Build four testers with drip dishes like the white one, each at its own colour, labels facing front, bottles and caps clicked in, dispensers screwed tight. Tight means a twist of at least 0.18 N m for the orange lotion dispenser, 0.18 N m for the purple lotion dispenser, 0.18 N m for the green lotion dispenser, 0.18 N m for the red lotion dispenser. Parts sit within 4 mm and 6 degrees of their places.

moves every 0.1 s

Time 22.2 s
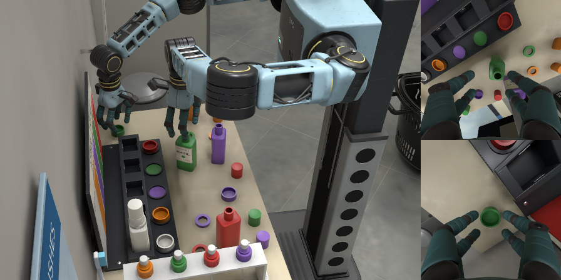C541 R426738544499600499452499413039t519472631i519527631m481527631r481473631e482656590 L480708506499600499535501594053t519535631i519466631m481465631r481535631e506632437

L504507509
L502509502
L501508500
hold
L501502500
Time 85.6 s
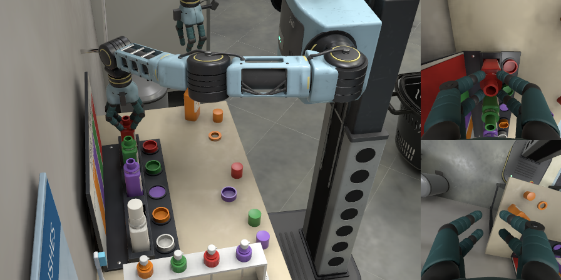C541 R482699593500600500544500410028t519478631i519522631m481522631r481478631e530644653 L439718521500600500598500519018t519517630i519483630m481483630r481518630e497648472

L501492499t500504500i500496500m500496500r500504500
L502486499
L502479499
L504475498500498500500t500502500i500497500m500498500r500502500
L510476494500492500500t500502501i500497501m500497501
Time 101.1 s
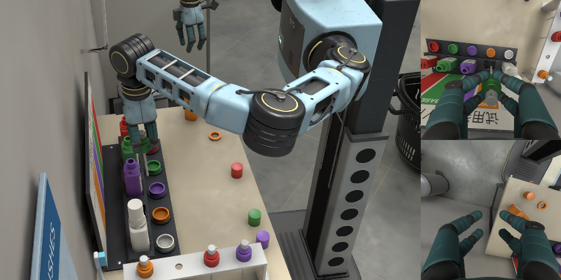C541 R482699592500600500544500410028t519478631i519522631m481522631r481478631e530644653 L459682458500600499528499404004t519510629i519490630m481488630r481512630e521634419

L471499575501496501500
L471501574501496501500
L473503570501496501500
L478506557501497501500
L484509542501498501500
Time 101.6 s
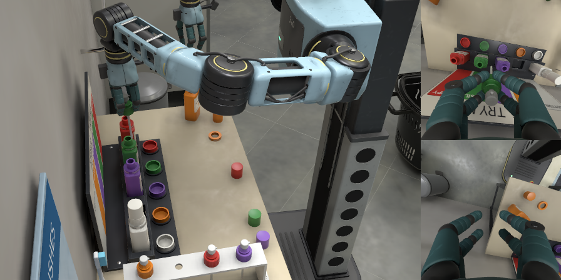C541 R482699593500600500544500410028t519478631i519522631m481522631r481478631e530644653 L445682493501600499534499406004t519510629i519490630m481488630r481512630e503632444

L491512523
L497513509
L500511501
hold
L501502499
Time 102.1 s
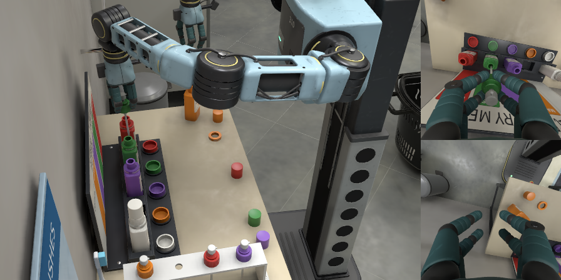C541 R482699593500600500544500410028t519478631i519522631m481522631r481478631e530644653 L443687500500600500535500406004t519510629i519490630m481488630r481512630e501634449

hold
hold
hold
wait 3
L502499498
hold
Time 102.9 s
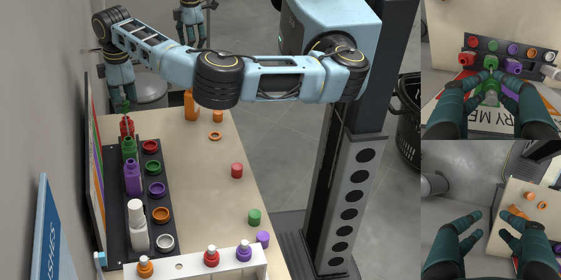C541 R482699593500600500544500410028t519478631i519522631m481522631r481478631e530644653 L443687500500600500535500406004t519510629i519490630m481488630r481512630e501635449

hold
hold
L501503499500500501500
L501509500500500502500
L501522500
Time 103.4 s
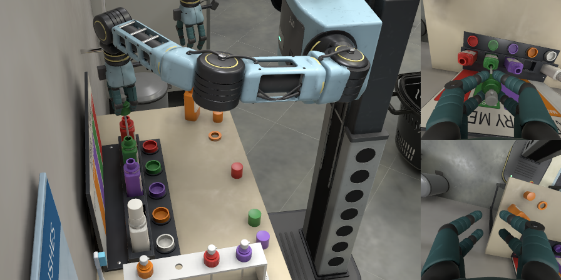C541 R482699593500600500544500410028t519478631i519522631m481522631r481478631e530644653 L443689500499600500535500406004t519510629i519490630m481488630r481512630e501635448

L501534499
L501544499
L502546499
L502538499500500501500
L502525499
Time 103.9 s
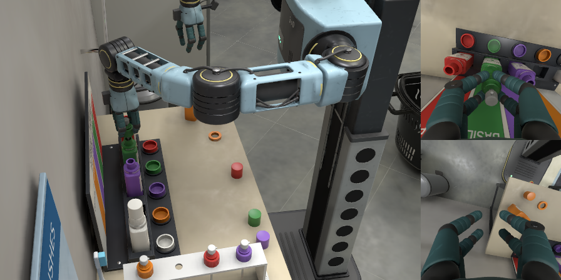C541 R482699593500600500544500410028t519478631i519522631m481522631r481478631e530644653 L443708500498600500535500406004t519510629i519490630m481488630r481512630e500643448

L501513499
hold
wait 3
L501500499
L501502499
L501504499
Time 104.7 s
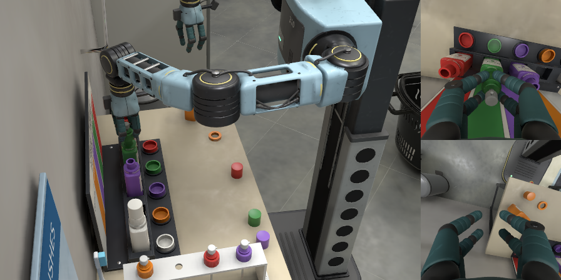C541 R482699593500600500544500410028t519478631i519522631m481522631r481478631e530644653 L443711499498600500535500406004t519510629i519490630m481488630r481512630e500645448

L501504499
L501504499
L501504500
L501504500
L501504499
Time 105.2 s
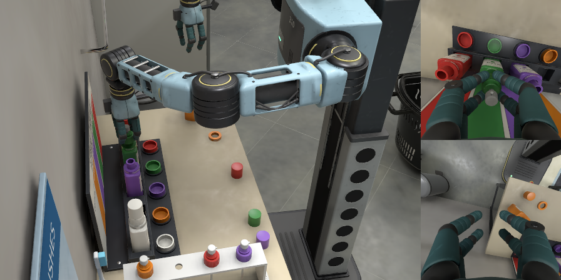C541 R482699593500600500544500410028t519478631i519522631m481522631r481478631e530644653 L443713500498600500535500406004t519510629i519490630m481488630r481512630e500646449

L502504499
L502504499
hold
L501499499
hold
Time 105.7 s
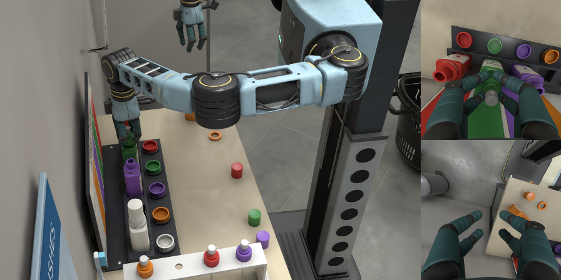C541 R482699593500600500544500410028t519478631i519522631m481522631r481478631e530644653 L443714499498600500535500406004t519510629i519490630m481489630r481512630e500646448

hold
hold
hold
hold
hold
L502499499500505498500
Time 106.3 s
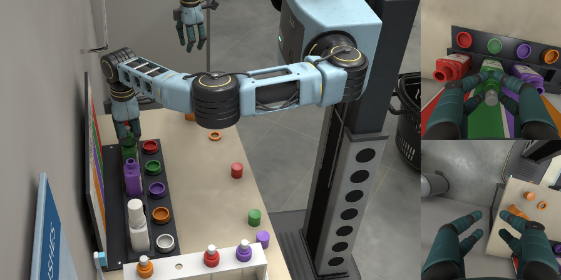C541 R482699593500600500544500410028t519478631i519522631m481522631r481478631e530644653 L443714499498600500535500406004t519510629i519490630m481489630r481512630e500646448

L502498500501513497500
L502498500501531498500
L502499500500549499500
L502499499500561500500
L502499499500565500500
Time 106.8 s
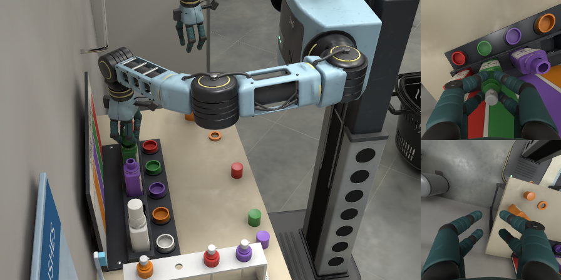C541 R482699593500600500544500410028t519478631i519522631m481522631r481478631e530644653 L443714500501600500472500404004t519510629i519490630m481489630r481512630e500647449

L502499499500566500500
L502499499500566500500
L501499499501566500500
L501499499501566500500
L501499499500566500500
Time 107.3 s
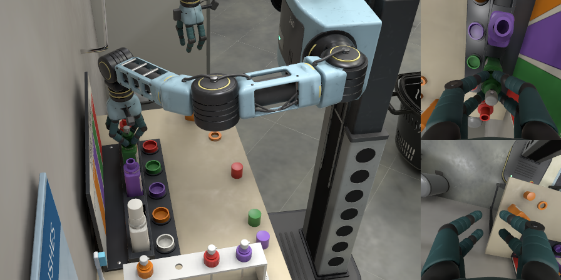C541 R482699593500600500544500410028t519478631i519522631m481522631r481478631e530644653 L443714500501600501406501466004t519510629i519490630m481489630r481512630e500648449

L502499499500566501500
L502499500500566501500
L502499499500563500500m500513494
L501499499500548500500t499498499i500506497m500507496r500492496
L501499499500529500500t499506501i500495500m500496500r500502500
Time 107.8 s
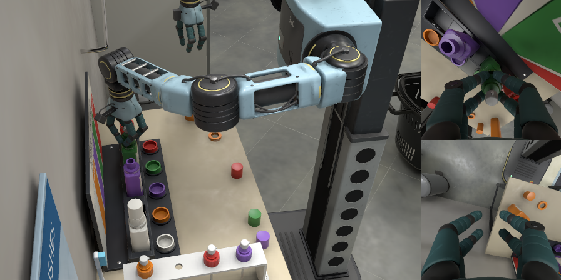C541 R482699593500600500544500410028t519478631i519522631m481522631r481478631e530644653 L443714500501600500422501562005t519511630i519490630m481488630r481513630e500648449

L501498499500506500500t499512502i500488501m500489501r500510501
L502498499500487500500t499512501i500487501m500488501r500510501
L502498499500465500500t500510501i500488501m500490501r500509500
L501499499500448500500t500503500i500495500m500495500r500504500
L501500499500438500500i500499500m500499500
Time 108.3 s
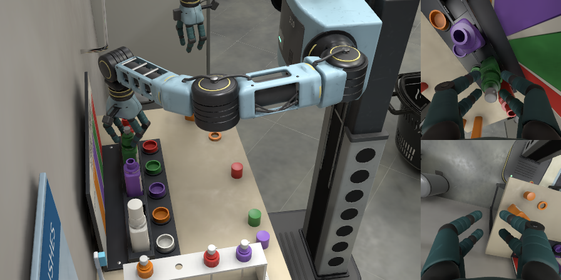C541 R482699593500600500544500410028t519478631i519522631m481522631r481478631e530644653 L443713500501600500403501525032t519524631i519476631m481476631r481523631e500648449

L501500499500435500500t500495500i500505500m500504500r500496500e499496502
L502500499500435500500m500505500
L501499500500434500500t500499500i500501500m500502500r500498500
L501499500500434500500t500496498i500506498m500507498r500493498
L501499499499434500500t500499500i500501500m500501500r500499500
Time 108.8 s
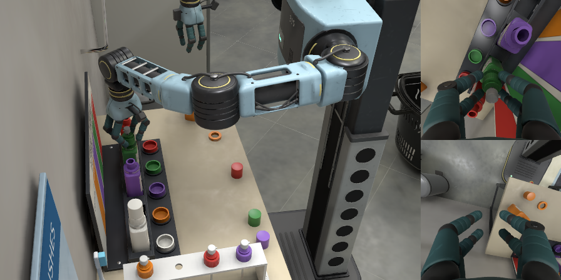C541 R482699593500600500544500410028t519478631i519522631m481522631r481478631e530643653 L443713500501600501422501437024t519520631i519480631m481481631r481519631e500647449

L501499499499434500500t500496499i500506498m500506498r500494498
L501499499500434500500t500493498i500510497m500510497r500490497
L501499499500434500500t500501501i500499501m500498501r500502501
L502500499500437500500t500498501i500497502m500501502r500503502
L502500499500449500500t500500501i500500501m500500501r500500501
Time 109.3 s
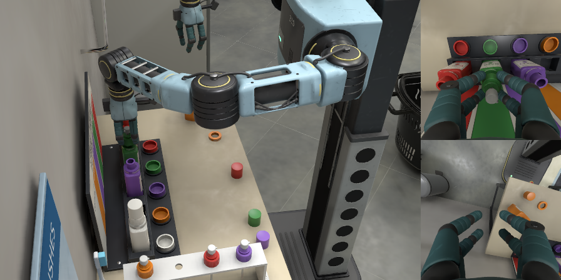C541 R482699593500600500544500410028t519478631i519522631m481522631r481478631e530643653 L443713500501600500523500403016t519516631i519483631m481485631r481516631e500647449

L502500499500466500500t500494498i500509497m500509497r500491497
L501500499500489500500t500490496i500516494m500515494r500483494
L501500499500511500500m500514494r500485494
L501499499501534500500t500494498i500509497m500510496r500490496
L502499499501552500500i500510496
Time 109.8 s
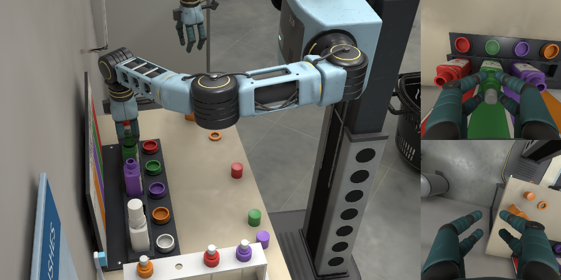C541 R482699593500600500544500410028t519478631i519522631m481522631r481478631e530643653 L443714500501600500517500401009t519512630i519487630m481489630r481512630e500647449

L502499499501562500500t500494497i500511495m500511495r500489495
L502500500500565501500i500513495r500488495
L501500500500566501500
L501499500500566501500t499494498
L501499499500566500500
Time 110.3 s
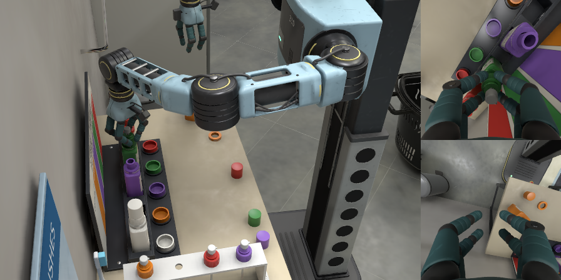C541 R482699593500600500544500410028t519478631i519522631m481522631r481478631e530643653 L443714500500600500424500435008t519512629i519488630m481490629r481511629e500648449

L501499499500566500500
L501499499500566500500
L501499499501566500500
L502499499501566501500
L502499499501564501500t499495498i500509496m500507497r500491496
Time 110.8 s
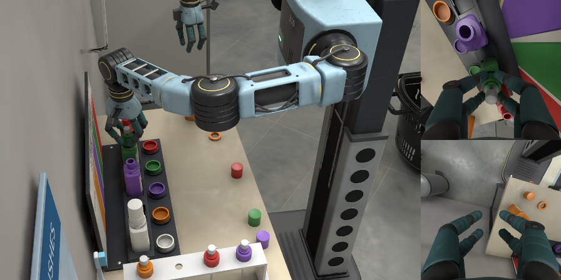C541 R482699593500600500544500410028t519478631i519522631m481522631r481478631e530643653 L443714499501600500405501532008t519512629i519488630m481490629r481511629e500648449

L501499500500551501500t500498499i500503499m500502499r500497499
L501499500500534500500t500501500i500499500m500499500r500501500
L501499500500511500500t500503500i500497500m500497500r500503500
L502499499501490500500t500505500i500496500m500495500r500505500
L501499499500466500500t499509501i500492501m500489501r500509501
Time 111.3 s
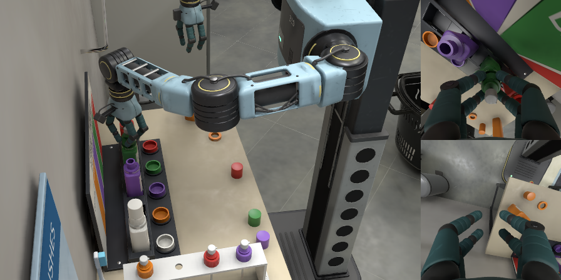C541 R482699593500600500544500410028t519478631i519522631m481522631r481478631e530643653 L443714500500600500418500557017t519517630i519484630m481486630r481515630e500648449

L501499499500448500500t499509501i500491501r500510501
L501499499500438500500t499505501i500494501m500493501r500507501
L502499499500435500500t500500501i500499501m500498501r500501501e500496500
L502499499500434500500t500497500i500506499m500505499r500494499
L501499499500434500500t500496500i500503500m500503500r500497500
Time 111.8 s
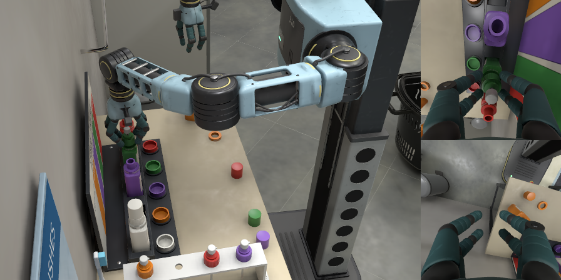C541 R482699593500600500544500410028t519478631i519522631m481522631r481478631e530644653 L443714500500600500407500464025t518521631i519480631m481480630r481520631e500647449

L501499499500434500500t500497499i500505499m500504499r500496499
L501500499500434500500t500493498i500510497m500509497r500491497
L501500499500434500500t500499500i500503500m500502500r500497500
L501499499500434500500t500496499i500507498m500507498r500493498
L501499499500434499500t500503501i500494502m500495502r500505502
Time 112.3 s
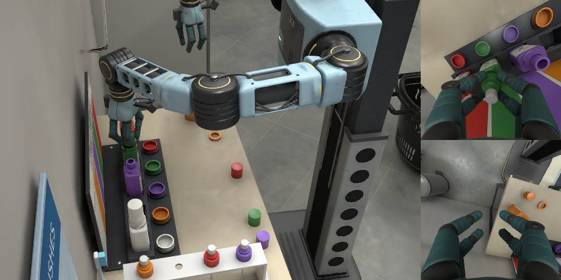C541 R482699593500600500544500410028t519478631i519522631m481522631r481478631e530644653 L443714500500600500484500401013t518516630i519487629m481486629r481513629e500647449

L502499499500437499500t500498501i500496502m500501502r500505502
L502500500500449500500t500503501r500505502
L502500500500465500500m500503501
L501500499500481500500m500505500
Lt500496499i500506498m500505498r500494498
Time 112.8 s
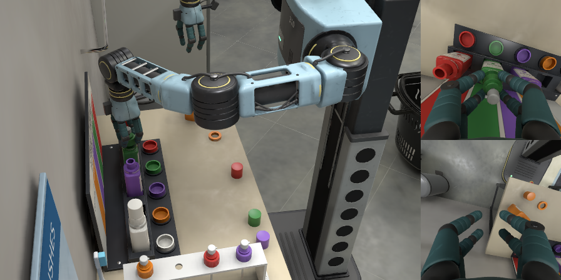C541 R482699593500600500544500410028t519478631i519522631m481522631r481478631e530644653 L443714500501600500544500410021t518519631i519482631m481487631r481518631e500647449

Lt500491497i500513495m500510495r500488495
Lt500490497i500515494m500511494r500486494
Lt500494498i500508497m500507496r500492497
L501498499500502501500t500495499r500493498
L501498499500508501500m500507498
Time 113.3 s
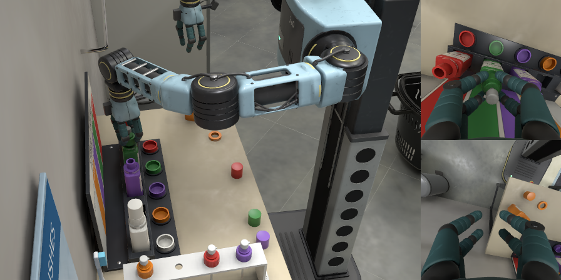C541 R482699593500600500544500410028t519478631i519522631m481522631r481478631e530644653 L443714500501600500545500411009t519514630i519489629m481490629r481513629e500647449

L502499499500518500500
L502499499500536500500
L501499500500552500500t500495498i500508497m500508496r500492497
L501499500501562500500t500494498i500509496m500509496r500490496
L501499500501565500500t500493497i500511495m500510495r500489495
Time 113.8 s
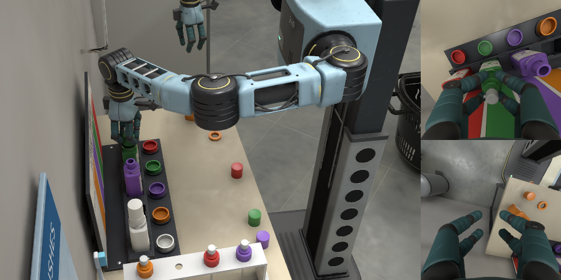C541 R482699593500600500544500410028t519478631i519522631m481522631r481478631e530644653 L443714500501600500477500403008t519513630i519489629m481491629r481512629e500648449

L502499499501566500500i500512495m500511495r500488495
L502499499500566501500
L502499499500566501500
L501499500500566501500i500511495
L501499499500566500500
